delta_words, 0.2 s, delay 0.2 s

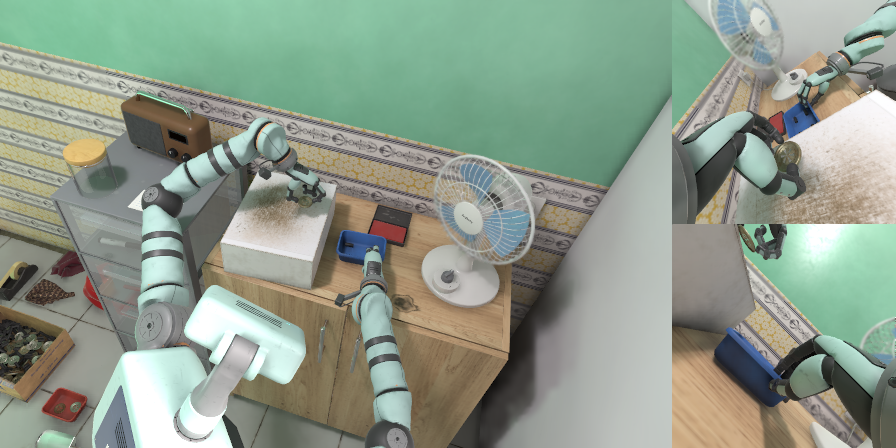R 166 910 788, 9 70 71, 9 -72 69, 6, tips 13 31 104, 18 49 105, 4 50 105. L -12 794 868, 1 99 -11, -100 0 -4, 21, tips 14 -16 91, 14 -61 92, 5 -37 55. Camera 953, 6 70 71, 100 -8 0

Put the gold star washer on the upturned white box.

R right 0 close 3t500502499i500498499m500500500 L left 54 down 27 away 9 ccw 2 close 15t500497500i501504499m500500500
